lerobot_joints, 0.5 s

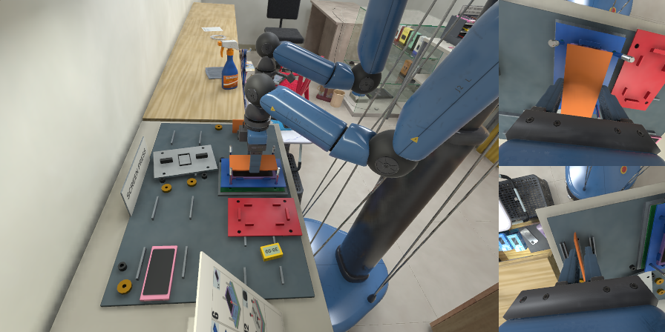R joints 13 -12 120 4 -108 -12, 348 -262 109, 0 7 -100, 0 100 7, 15. L joints -37 6 97 0 -103 37, 392 -19 89, 0 0 -100, -1 100 0, 66. Torso joints 790. Base. Camera 470 554 593, -9 -73 -68, -100 6 6
{"right_j1.pos": 13.1, "right_j2.pos": -12.1, "right_j3.pos": 119.6, "right_j4.pos": 4.1, "right_j5.pos": -108.5, "right_j6.pos": -12.0, "right_grip.pos": 16, "left_j1.pos": -36.8, "left_j2.pos": 5.6, "left_j3.pos": 97.4, "left_j4.pos": 0.1, "left_j5.pos": -103.2, "left_j6.pos": 37.3, "left_grip.pos": 70, "t1.pos": 790.2, "forward.pos": 0.0, "left.pos": 0.0, "turn_left.pos": 0.0}

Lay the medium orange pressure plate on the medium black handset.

{"right_j1.pos": 11.7, "right_j2.pos": -12.8, "right_j3.pos": 117.3, "right_j4.pos": 0.2, "right_j5.pos": -104.7, "right_j6.pos": -11.9, "right_grip.pos": 16, "left_j1.pos": -36.8, "left_j2.pos": 5.6, "left_j3.pos": 97.5, "left_j4.pos": 0.1, "left_j5.pos": -103.2, "left_j6.pos": 37.3, "left_grip.pos": 65, "t1.pos": 790.3, "forward.pos": 0.0, "left.pos": 0.1, "turn_left.pos": 0.0}
